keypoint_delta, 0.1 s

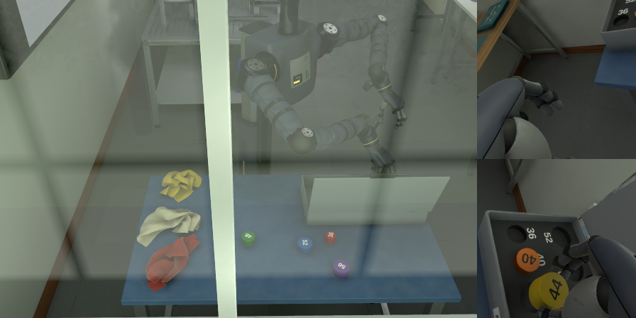R 526 1163 1426, 0 100 0, 72 0 -69, 37, tips 16 21 124, 24 73 125, 6 72 125, -10 43 56, -22 42 51. L 622 1110 1714, 0 100 0, -72 0 69, 60, tips 15 -9 124, 24 -84 125, 7 -85 125, -10 -40 66, -21 -39 60. Base. Camera 1272, -1 60 80, 100 2 0

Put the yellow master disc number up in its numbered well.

R500513499511500490489500511t502521495i499489497m500490497r500500499l500500500 L500500500503500497496500503t500500500i500500500m500500500r500500500l500500500 B500500500
